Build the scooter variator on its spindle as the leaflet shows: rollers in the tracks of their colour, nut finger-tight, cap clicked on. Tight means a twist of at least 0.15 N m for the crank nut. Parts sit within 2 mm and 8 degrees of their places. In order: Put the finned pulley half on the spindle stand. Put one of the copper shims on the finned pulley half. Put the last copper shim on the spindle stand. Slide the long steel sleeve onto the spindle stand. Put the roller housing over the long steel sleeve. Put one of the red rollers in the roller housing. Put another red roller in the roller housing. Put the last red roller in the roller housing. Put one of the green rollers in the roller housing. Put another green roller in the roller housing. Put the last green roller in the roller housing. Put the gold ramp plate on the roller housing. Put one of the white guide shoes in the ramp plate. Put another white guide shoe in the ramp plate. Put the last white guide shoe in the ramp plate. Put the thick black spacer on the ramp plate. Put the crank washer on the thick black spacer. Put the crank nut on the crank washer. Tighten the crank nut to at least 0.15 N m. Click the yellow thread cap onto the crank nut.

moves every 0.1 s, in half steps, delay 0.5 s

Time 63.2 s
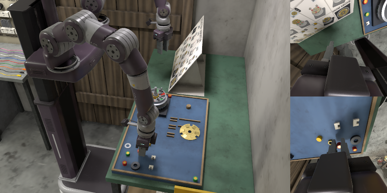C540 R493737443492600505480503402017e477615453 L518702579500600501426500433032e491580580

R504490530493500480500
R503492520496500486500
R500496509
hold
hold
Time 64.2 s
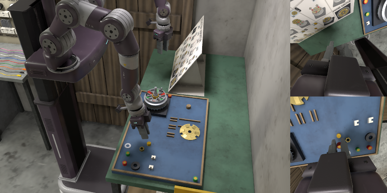C540 R496732459524597490479495402017e474607467 L518702579500600500426500433032e491580580

hold
Re521500496
Re537496486 Le498500499
Re552496481 Le497502498
hold
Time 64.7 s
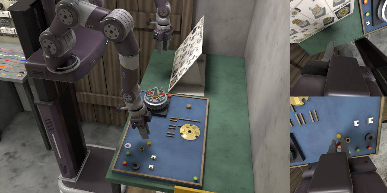C540 R497732458524597491479496402017e474607467 L518702579500600500426500433032e491580580

R504496518497500485500 L499504493500498500490
R513480555494500458500 L502512480498494499500
R518468586494498437500e533536564 L506526460498488499500e506510490
R522462600498496430500 L514542437500482500500
R522462600499496433500 L521554418500478500500
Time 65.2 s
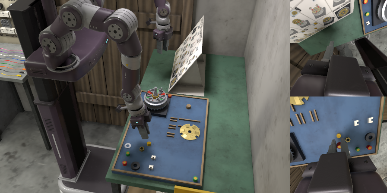C540 R497731458524597491479496402017e478607465 L518702579500600500426500433032e491580580

R518462595490500440500 L524558408500474500500
R514460595481502444500 L520558406498472499500
R511458595479504443500 L519558408498474499500
R509458594484502443500 L517558411497474498500
R508460589489500446500 L519556412497474498500
